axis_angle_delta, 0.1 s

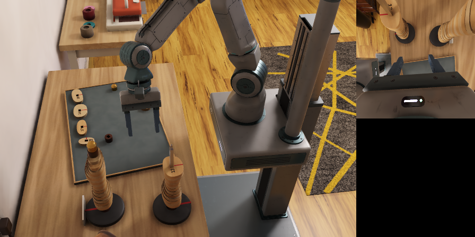R 445 254 230, -3 34 -94, 99 10 1, 68. Base. Camera 438 1070 1014, -9 -73 -67, -99 11 1

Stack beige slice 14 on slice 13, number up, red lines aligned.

position: 4.2 -5.9 -1.6; rotation: -1.00 -0.07 0.00 8.1
